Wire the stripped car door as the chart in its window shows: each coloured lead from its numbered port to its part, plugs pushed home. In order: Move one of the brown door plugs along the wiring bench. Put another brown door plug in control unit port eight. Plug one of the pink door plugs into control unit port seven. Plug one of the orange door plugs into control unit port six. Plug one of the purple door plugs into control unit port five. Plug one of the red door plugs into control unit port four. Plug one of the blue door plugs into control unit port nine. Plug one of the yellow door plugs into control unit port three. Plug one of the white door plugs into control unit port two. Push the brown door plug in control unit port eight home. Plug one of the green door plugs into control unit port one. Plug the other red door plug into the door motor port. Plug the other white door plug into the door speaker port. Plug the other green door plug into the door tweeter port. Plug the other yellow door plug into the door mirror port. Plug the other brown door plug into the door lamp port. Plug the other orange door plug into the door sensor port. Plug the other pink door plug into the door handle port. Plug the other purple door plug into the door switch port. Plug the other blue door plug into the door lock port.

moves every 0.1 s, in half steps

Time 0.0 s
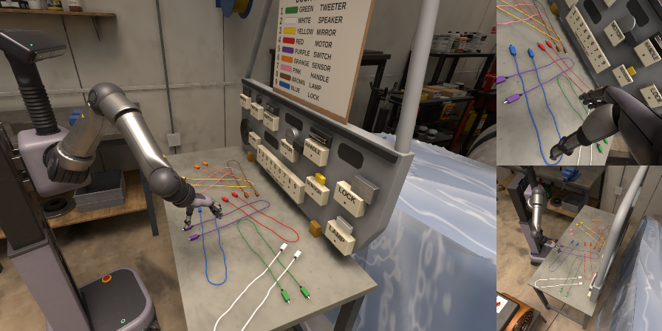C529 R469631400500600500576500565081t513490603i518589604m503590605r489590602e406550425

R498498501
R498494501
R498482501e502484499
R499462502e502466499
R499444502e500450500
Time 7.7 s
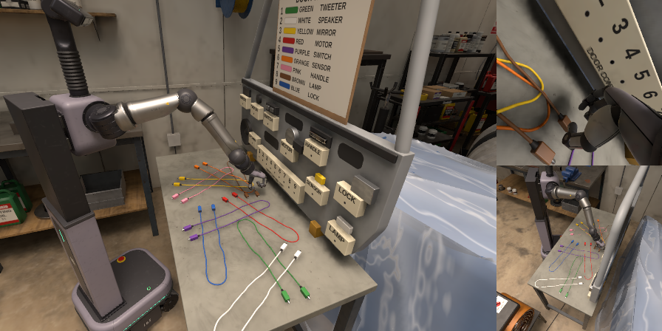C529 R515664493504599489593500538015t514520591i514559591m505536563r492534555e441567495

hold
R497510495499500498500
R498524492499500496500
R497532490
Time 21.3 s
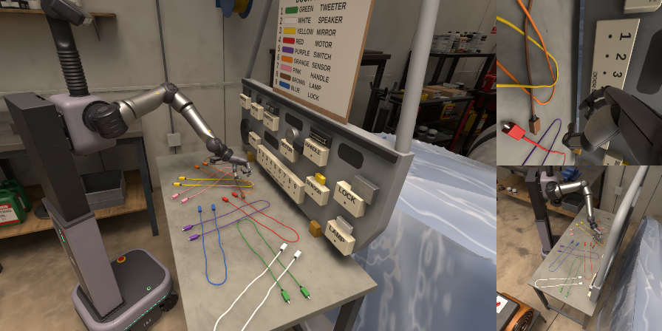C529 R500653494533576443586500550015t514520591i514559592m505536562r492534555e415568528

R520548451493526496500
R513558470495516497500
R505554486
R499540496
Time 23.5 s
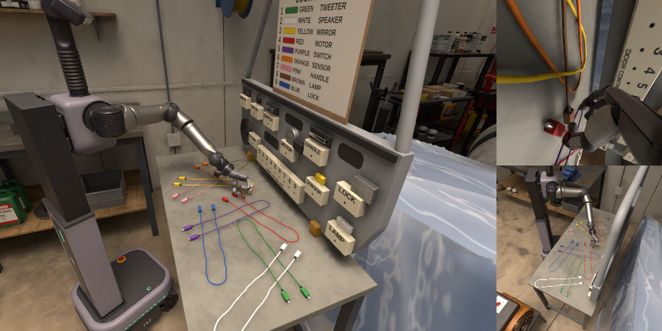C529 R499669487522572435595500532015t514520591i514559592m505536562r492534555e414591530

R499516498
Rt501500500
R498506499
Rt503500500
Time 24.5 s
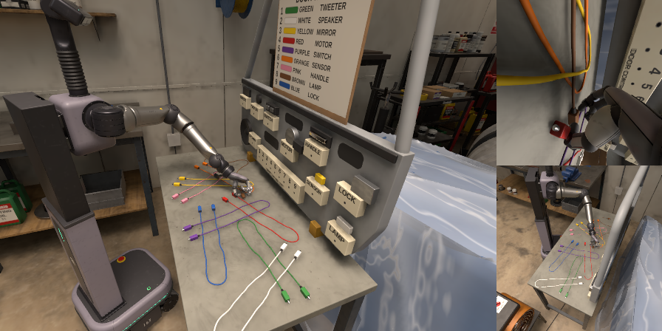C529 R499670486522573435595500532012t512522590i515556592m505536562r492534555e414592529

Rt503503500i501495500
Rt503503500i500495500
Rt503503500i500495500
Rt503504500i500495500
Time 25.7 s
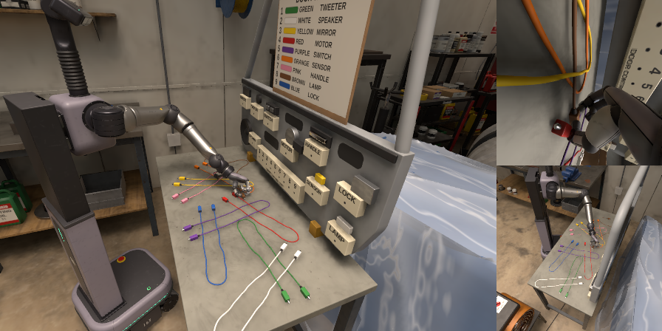C529 R499670486522573435595500532003t511526591i516548592m505536558r492534552e414592530

R498454501t506521487i504480484m500500497r500500498
R498446501t506517490i504483488r500500498
R496452501t505512494i502487492m500500498r500500498
R496468499t505511495i502488493m500500498r500501498
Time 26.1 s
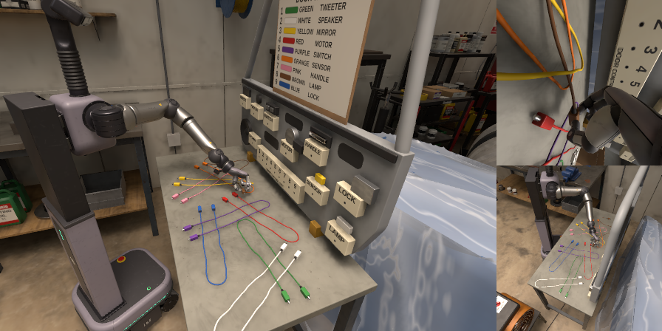C529 R499663486522572435595499532004t512526591i515548592m506536555r492534550e414585530

R498482501t504511494r500501498
Rm500501498
hold
Rr500501499
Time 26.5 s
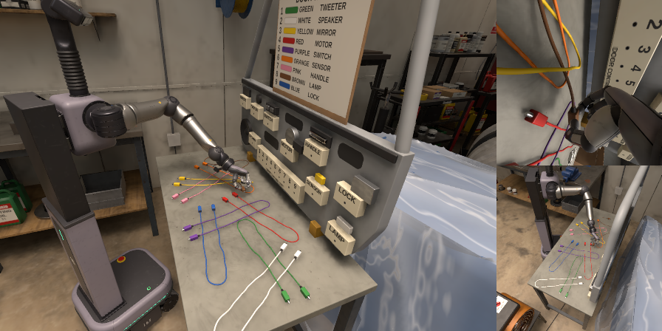C529 R499661486522572435595500532004t514526591i516547592m506537552r492535547e414583530

hold
R498494501
R498478501
R498460499
R496444501
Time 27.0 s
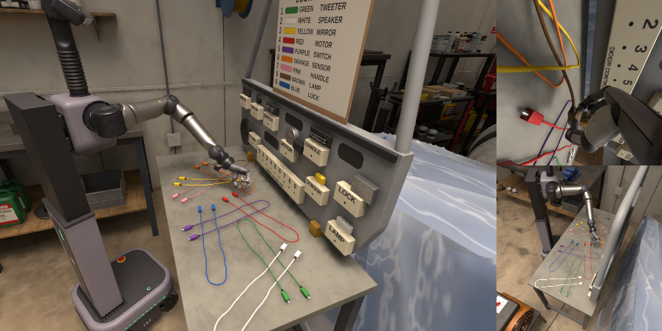C529 R500659486522572435595500532004t514526591i516547592m506537552r492536547e414581530

R496442499
R496458501
hold
R498492501
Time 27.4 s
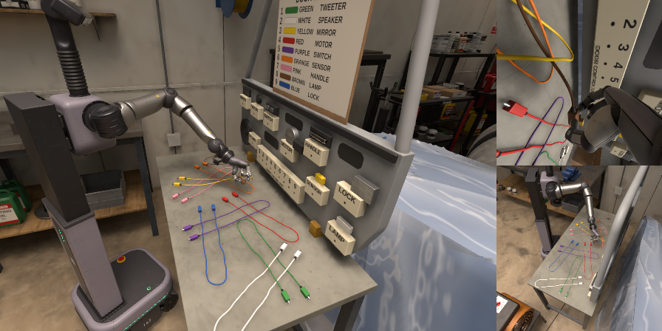C529 R499651486522572435595500532004t514526591i516547592m506537552r492536547e413574530

hold
Rt501511494
hold
hold
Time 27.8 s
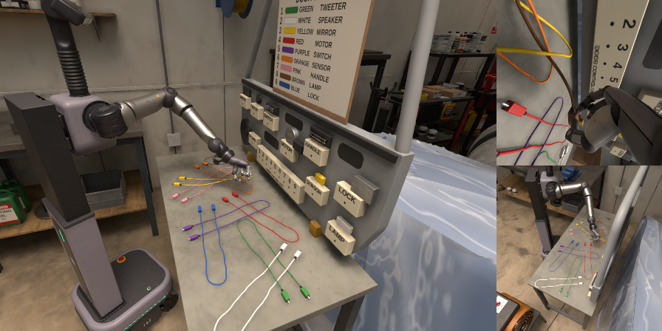C529 R499651486522572435595500532004t513526591i516548592m506537552r492536547e413573530

B496494500
B489482500
B481468501
B476457501
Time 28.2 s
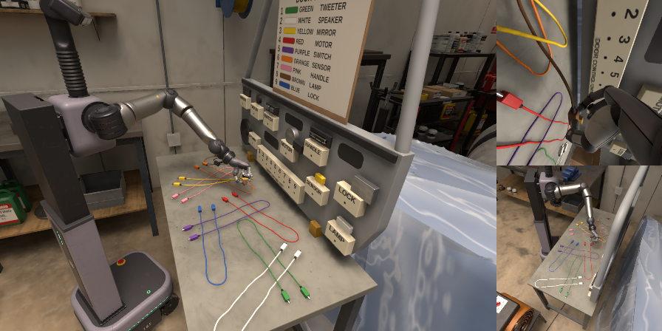C529 R501651480522572434595499532004t513526591i516548592m506537552r492536547e416573523

B473453501
B475456501
B480466501
B488479500
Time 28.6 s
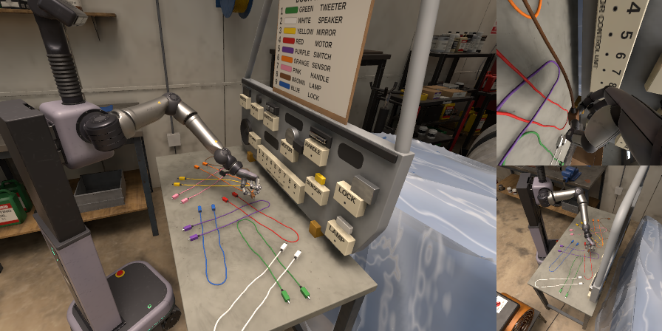C529 R510651460522573435595500532004t513526591i516548592m506537552r492536547e423573504

hold
hold
hold
hold
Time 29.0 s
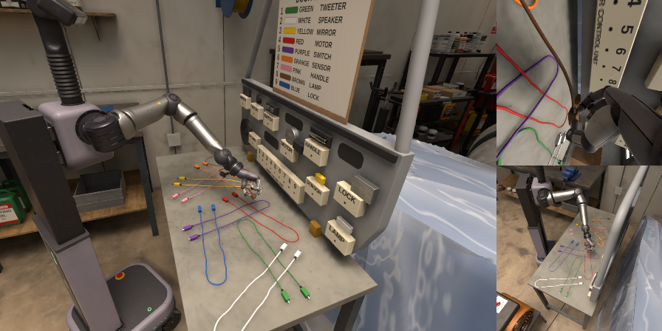C529 R510651459523572435595499532004t513526591i516548592m506537552r492536547e424573502

hold
hold
hold
hold
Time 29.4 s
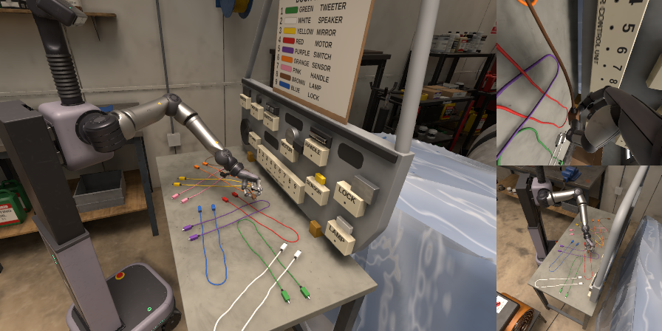C529 R510651458522572435595500532004t513526591i516548592m506537552r492536547e424573502

Rt502510496i502488492
R498498501500498500500
R500496500501494502500
R502496499499486502500
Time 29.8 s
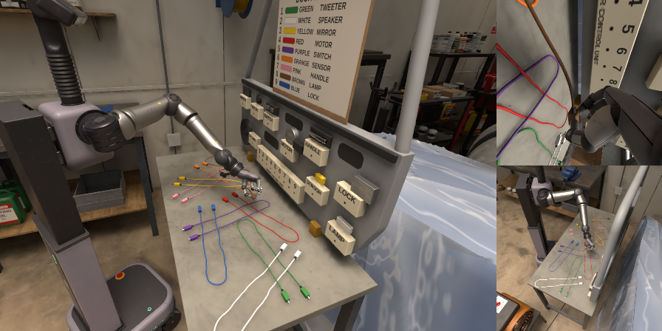C529 R510651459523572435594500533005t513525591i515547592m506537552r492536547e424573502

R504494501497476505500
R509492502496468507500
R511490503496462509500
R511490503496458509500
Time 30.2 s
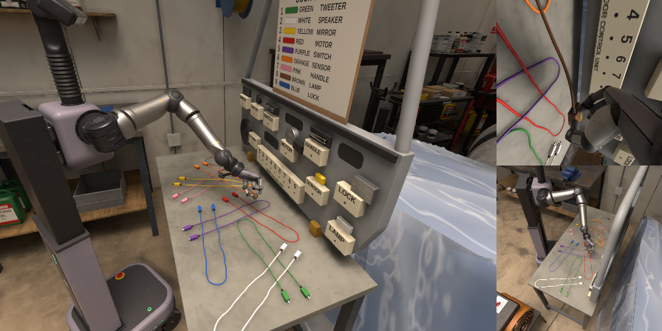C529 R512650459530572438588504548005t513525591i515547592m506537552r492536547e428568498

R511490503494456510500
R509490504494456510500
R509490504494458510500
R511490503494458508500
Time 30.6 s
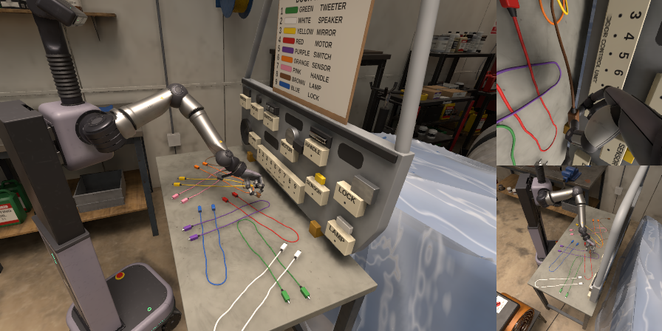C529 R515649460541572444573511568005t513525591i515547592m506537552r492536547e434561492

R511490503492458508500
R513492501491456506500
R513490503491456506500t501511495i503488492
R513490503489454507500
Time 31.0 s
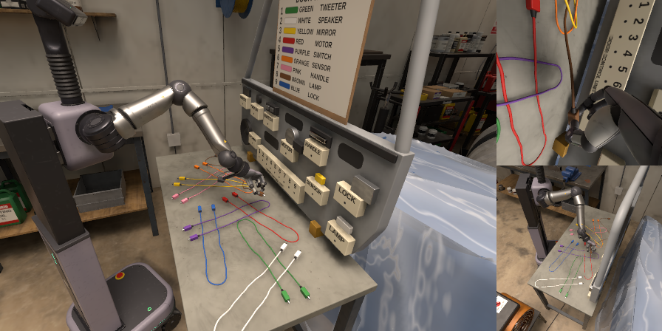C529 R517648461551572453553517583005t513525591i515547592m506537552r492536547e439557485

R513488503489452507500
R513490501489452505500
R515490500489454505500t501512494i503487491
R513492501488456503500
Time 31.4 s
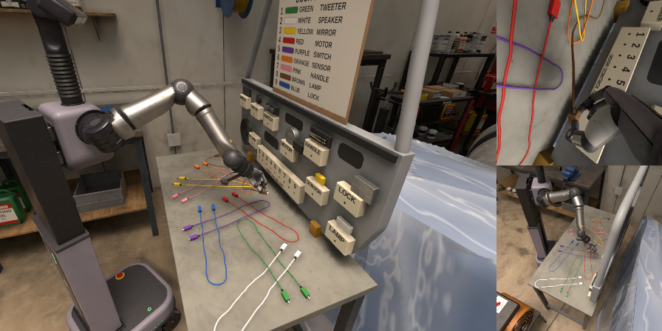C529 R520646461560571463528524593005t513525591i515547592m506537552r492536547e443555478

R513490503488456503500t501511495i503488492r500501500
R513490503490456503500
R513490503490456501500
R513492501490458501500
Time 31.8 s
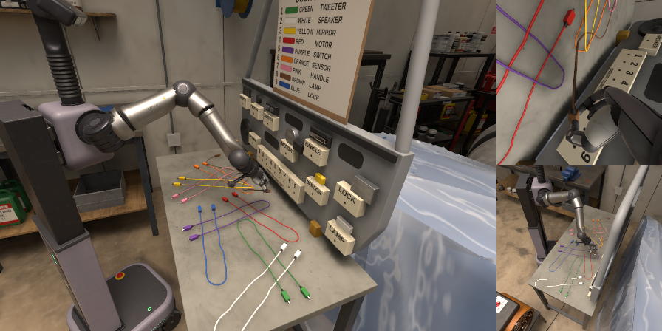C529 R523645462567570475503531595005t512525591i515547592m506537552r492537547e445556474

R513492501487458499500
R513490501487458499500
R513490503489458499500
R516492504489458499500
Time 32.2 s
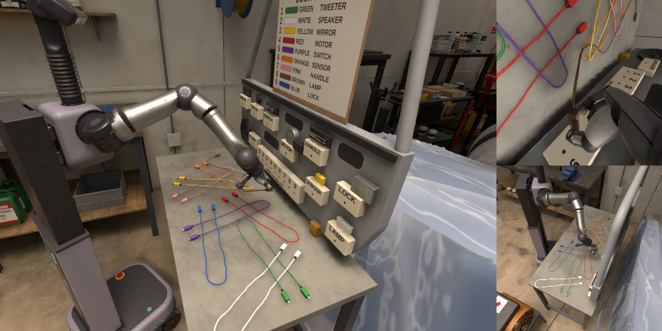C529 R526644463572568487480537591005t512525591i515547592m506537552r492537547e447558472

R524496506491464498500
R536500511493470498500
R546506519495482497500
R549510522498490499500
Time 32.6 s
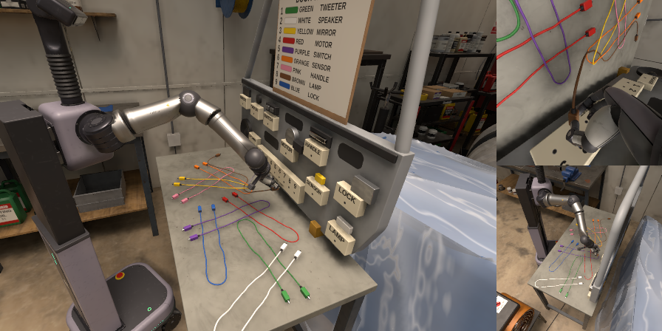C529 R532644465574567498464541584005t512525591i515547592m506537552r492537547e451564469

R542510520
R531508515t501512494i503487490
R517502508t501511495i503488491
hold
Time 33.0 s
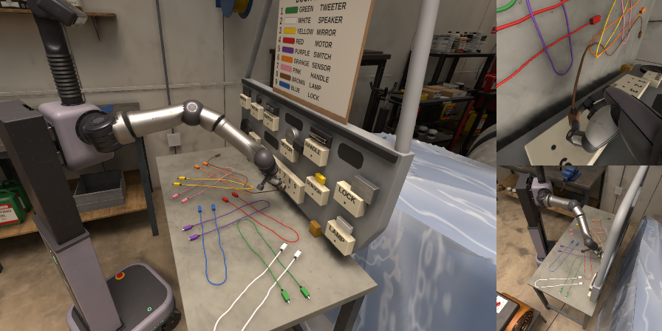C529 R538646467574567499463542583004t512525591i515547592m506537552r492537547e453570467

hold
R498498501
hold
hold
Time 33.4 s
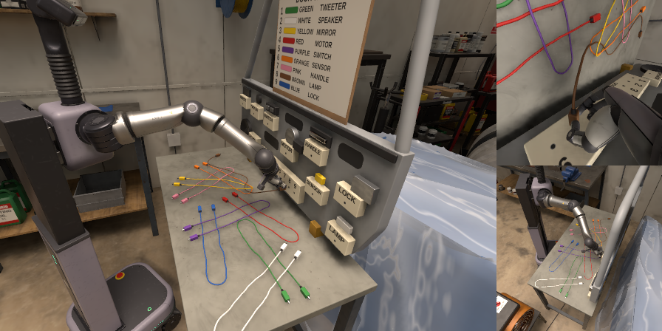C529 R539646468574567499463542583004t511525591i515547592m506537552r492537547e453571467

hold
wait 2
R501498502500504500500
R503498505499506502500
R506500507
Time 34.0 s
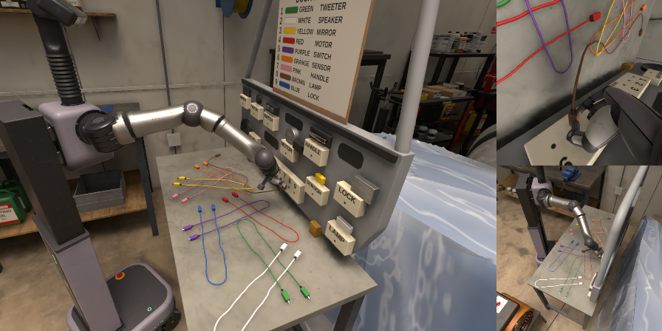C529 R539646468574567497465542584004t511525591i515547592m506537552r492537547e453571467

R506498507
R507498504500502500500
R507496502
R505498503
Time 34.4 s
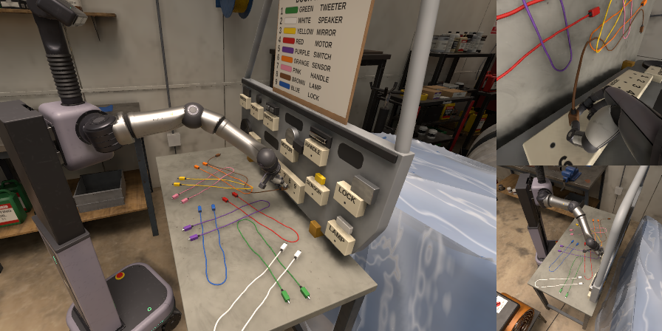C529 R540646469573568496465542584004t511525591i515547592m506537552r492537547e453573467

R502498501
R502498501t503512495i503487491
Rt503514493i504485489
Rt503516492i504483487
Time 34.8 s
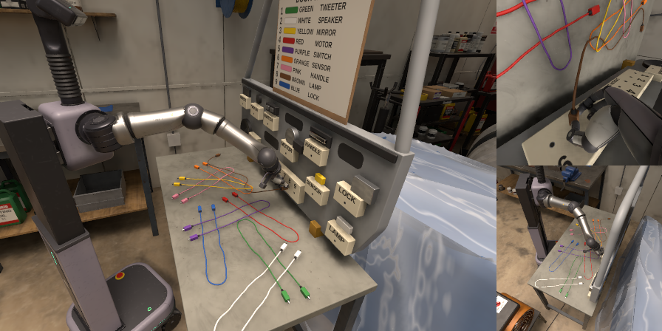C529 R541646469573568496466542584004t511525591i515547592m506537552r492537547e453573467

Rt504519490i505481485
Rt504521488i505480483
Rt504523486i505478481
hold
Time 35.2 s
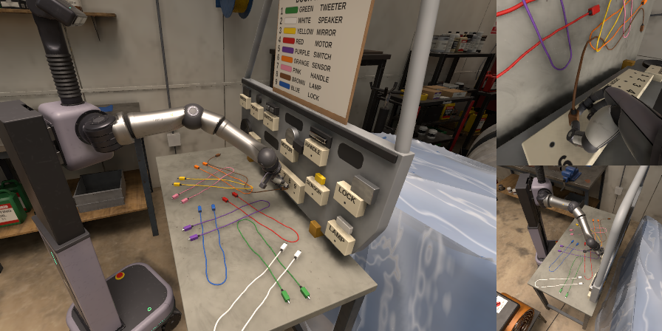C529 R541646469573568496466542584004t511526591i516547592m506537552r492537547e453573467

R504498501
R509498502
R516498504
R518498506
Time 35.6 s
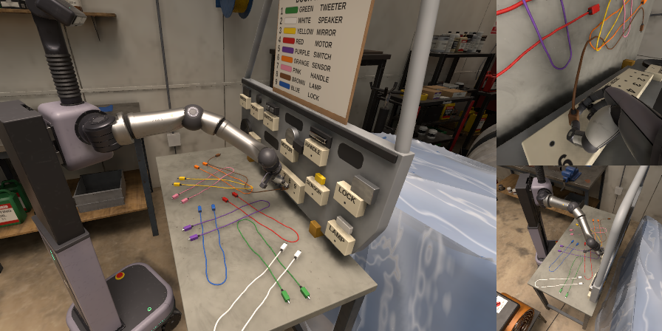C529 R541646469573568496466542584004t512526591i516548592m506537552r492537547e454574466

R522500505
R524500506
R524502504
Rt505523485i504478483
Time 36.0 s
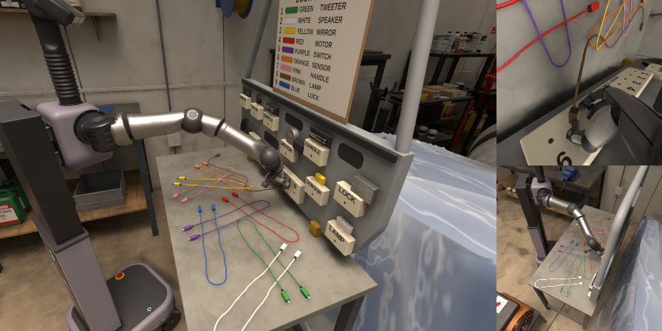C529 R543646470573568496465542584004t513526590i516548592m506537552r492537547e455577465

hold
hold
hold
hold
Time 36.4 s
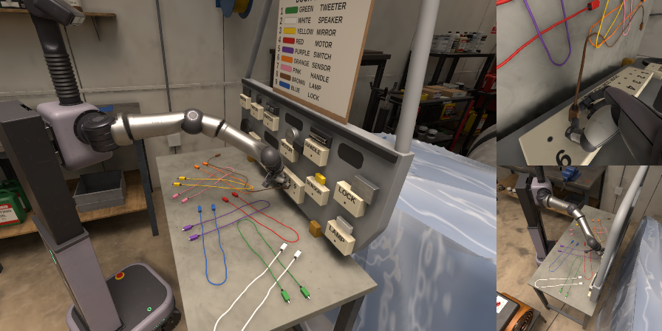C529 R543645470573568496465542584004t515527589i516549592m506537552r492537547e455577464

R515504500t502521487
hold
hold
R504500499t502519490i504480486
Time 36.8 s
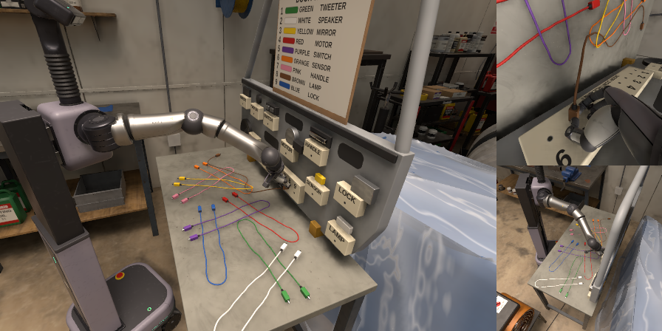C529 R544646470573568497465542584003t515527590i516549592m506537552r492537547e455577464

R498498499t500508496i501490495
R491492498t500499500i501500500
R483482498t500498500i500502500
R466466497t500496500i500503500
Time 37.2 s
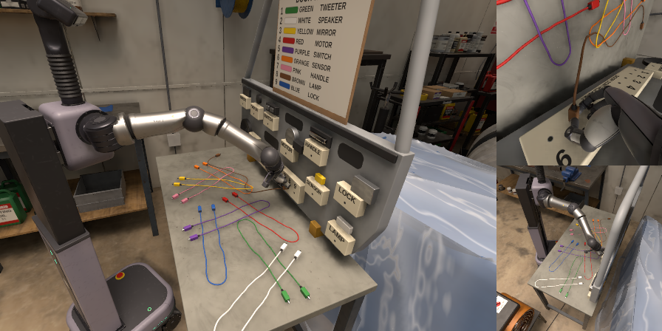C529 R543645470573568496466542584005t515526590i516551593m506537552r492537547e454574466

R447452493t500496500i500503499
R432446487t499493501i499509499m500499504r500499503
R429450482t499496500i499507499m500499505r500498505
R441462480t499498500m500500505r500498505
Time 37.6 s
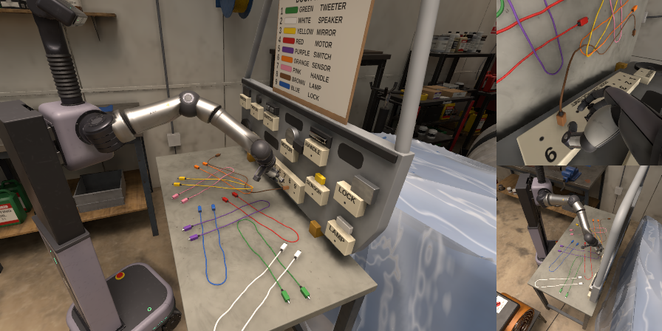C529 R534637468574568496466542584015t515520590i515558592m506536556r492535550e449562471

R454474483m500500505r500498505
Rm500500505r500499504
R486494495
hold
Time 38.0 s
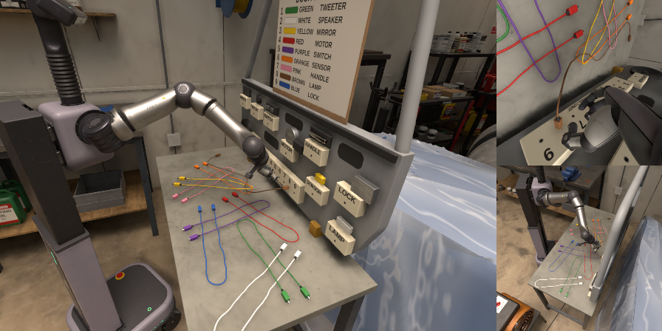C529 R528634466573568496466542584016t514520590i514559592m506536561r492534555e446556473

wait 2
Rt500500502i499501502
Rt500495507i498507508
Rt500485513i498518512
Rt501476512i499523510
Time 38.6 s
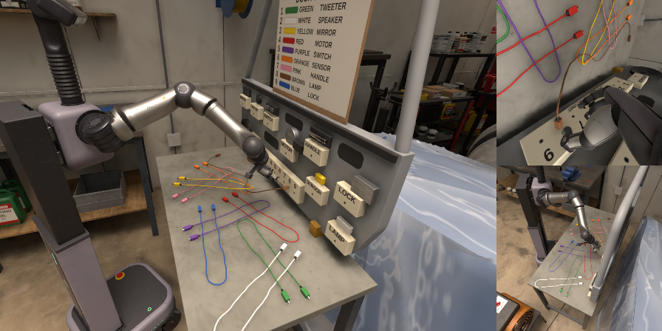C529 R528634466573568496466542584032t514510601i512573603m505536562r492534555e446556473

Rt500476506i501519504
Rt498485500i501511499
Rt498493499
hold
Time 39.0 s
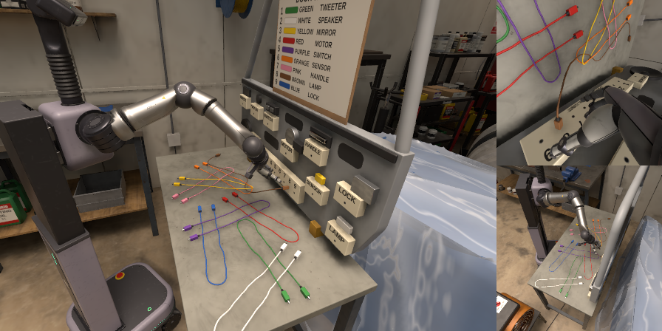C529 R528634466573568496466542584060t513490603i513589604m505536562r492534555e446556473

Ri500501500
hold
B503506500
B510519500
B518533500
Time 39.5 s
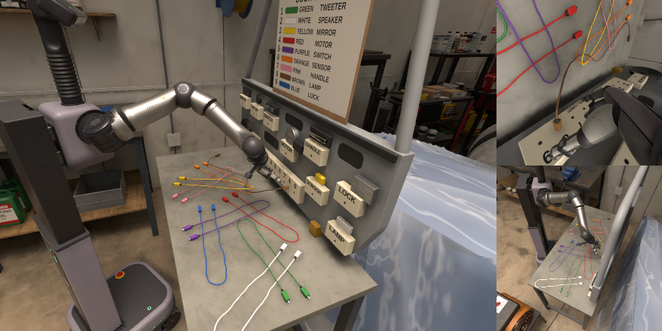C529 R527635468573568496466541584061t513490603i513589604m505536562r492534555e445556476

R493494512 B523543500
B525547501
B523545501
B519535500
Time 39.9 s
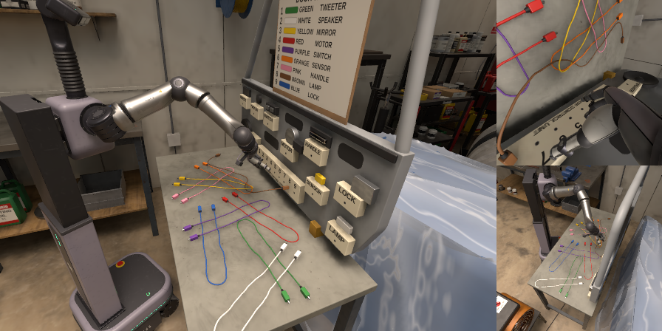C529 R518634489573568496466542584061t513490603i513589604m505536562r492534555e436556495

B511521500
hold
hold
hold
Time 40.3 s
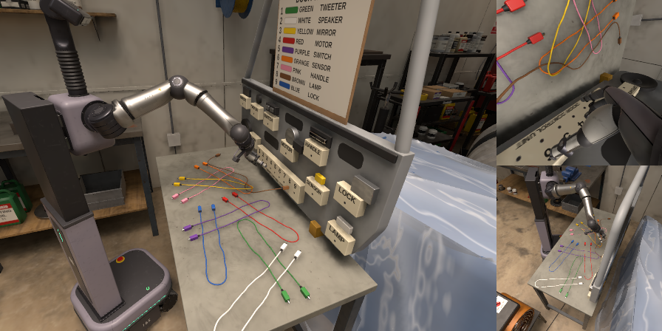C529 R516634494573568496466542584061t513490603i513589604m505536562r492534555e434556501

hold
hold
hold
hold
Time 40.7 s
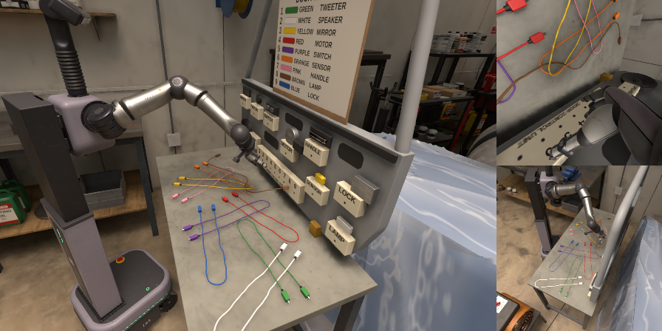C529 R516634494573568496465542584061t513490603i513589604m505536562r492534555e434556501

hold
hold
hold
R487500499499500504500t500507501i500497501
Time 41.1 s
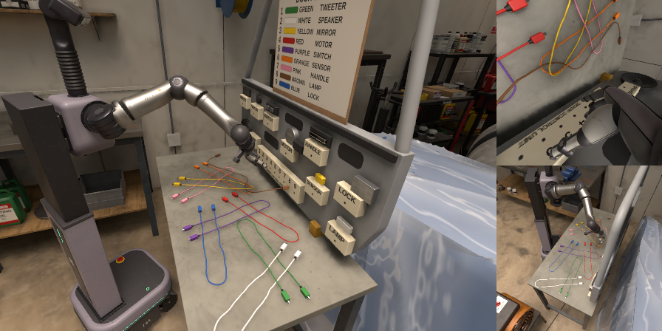C529 R516634494573568496465542584061t513490603i513589604m505536562r492534555e434556501

R476502496499500511500t500516501i500489501
R457506493498502523500t500515501i500489501
R441508489496502532500t500512500i500487500
R429510488496502538500t500513500i500488500
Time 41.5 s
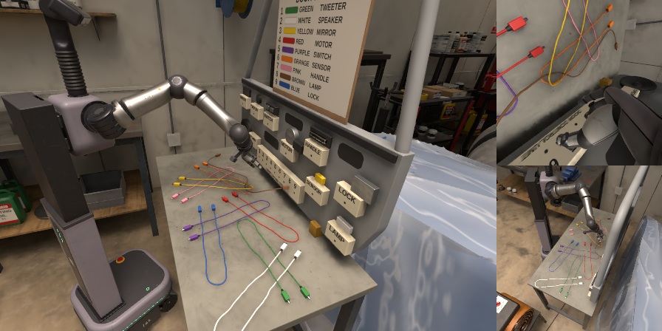C529 R510636493566575495462539584038t513506605i513576605m505536562r492534555e433556502

R424512487494500541500t500513500i500487500
R422514486493500543500t500506500i500488500
R422516486491500544500t500502500i500495500
R422516486489500544500t500501500i500496500
